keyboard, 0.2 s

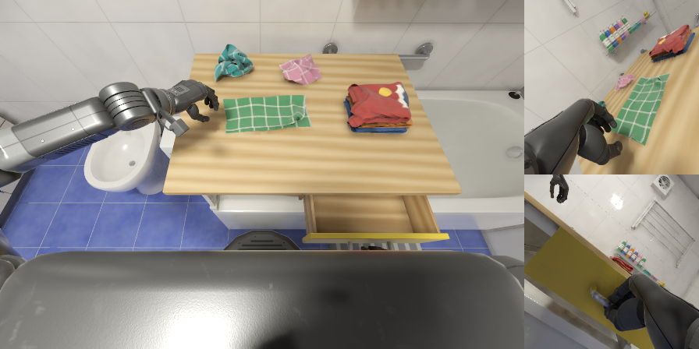R 315 628 39, -1 70 71, -2 -71 70, 0, tips 15 42 123, 21 51 125, 4 46 123, -12 48 122, -28 57 110. L -151 428 402, 20 94 28, -53 34 -77, 24, tips 15 -27 125, 21 -66 126, 4 -66 125, -12 -67 121, -28 -69 109. Base. Head 0 62. Camera 1351, 0 90 43, 100 0 0

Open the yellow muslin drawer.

R> r1 s15
